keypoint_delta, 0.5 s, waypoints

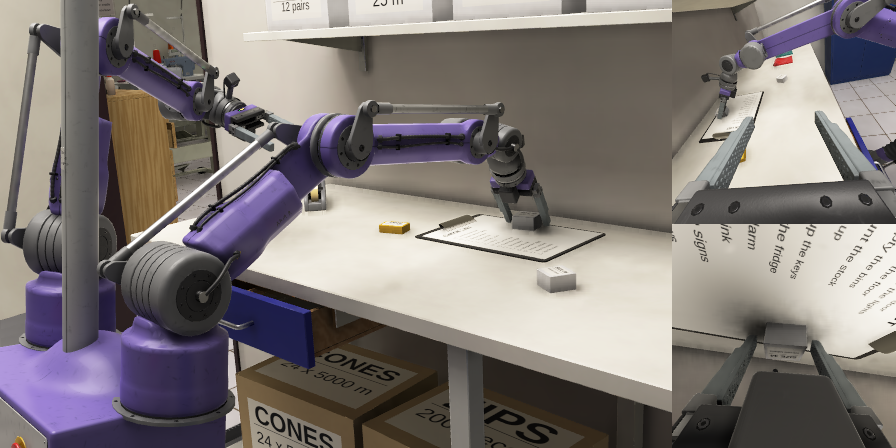R 374 439 1660, 34 79 51, -83 -1 57, 72. L -123 235 1650, 73 31 -61, -67 14 -73, 80. Camera 1324, -2 25 97, 100 7 0

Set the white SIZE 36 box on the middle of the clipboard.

R489436449498495515478521473 L500500500
